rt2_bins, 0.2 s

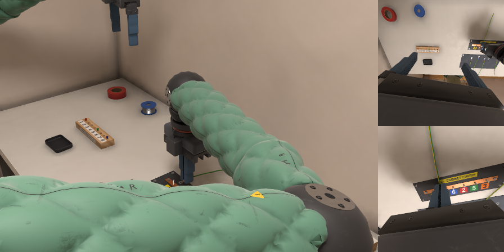R 702 183 835, 0 0 -100, 18 -98 0, 3. L 665 442 1100, 0 0 -100, 0 -100 0, 110. Camera 335 -536 1419, 40 77 -49, 89 -46 0

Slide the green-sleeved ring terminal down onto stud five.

0 129 119 136 127 127 128 254 128 128 128 128 128 128 0
